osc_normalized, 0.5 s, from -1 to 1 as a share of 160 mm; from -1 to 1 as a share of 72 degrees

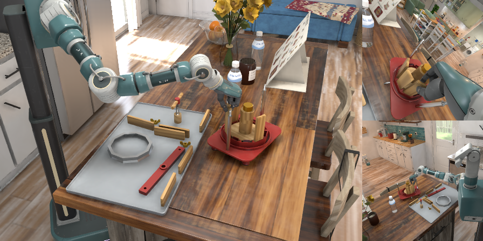R 597 -535 174, 7 2 -100, 99 -10 6, 0, tips 17 35 124, 17 55 126, 7 45 63, -11 43 56, -22 42 51. Base. Camera 79 -1581 904, 25 79 -56, 95 -31 -2

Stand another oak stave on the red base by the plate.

[0.004, 0.002, -0.071, 0.000, 0.000, 0.000, 0.99, 0.000, 0.000, 0.000, 0.000, 0.000, 0.000, 0.000, 0.000, 0.000, 0.000, 0.000, 0.000, 0.000, 0.000, 0.000, 0.000, 0.000, 0.000]
